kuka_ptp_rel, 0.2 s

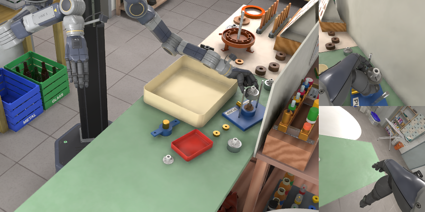R joints 17 100 -61 77 61 -100 52, 573 -55 394, 0 0 -100, 100 0 0, 96, tips 15 -12 123, 21 106 124, 4 106 125, -13 107 122, -28 104 102. L joints 86 41 -62 83 -9 -65 119, 446 681 138, 68 35 -65, 46 -89 1, 33, tips 13 -13 124, 14 -79 125, 6 -43 67, -10 -40 59, -21 -41 53. Torso joints 593. Base. Camera 1816 -83 1268, -75 19 -64, 21 98 5

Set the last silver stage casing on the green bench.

R: PTP_REL {A1 -0.14, A2 0.02, A3 -0.08, A4 -0.15, A5 -0.04, A6 0.03, A7 0.00}
L: PTP_REL {A1 -0.53, A2 2.64, A3 1.55, A4 2.36, A5 2.84, A6 -3.77, A7 -2.03}
L: GRIP(18.7)
L: SET_middle({middle_x 0.0, middle_y 0.0, middle_z -1.4})
L: SET_little({little_x -0.1, little_y -0.8, little_z -0.9})
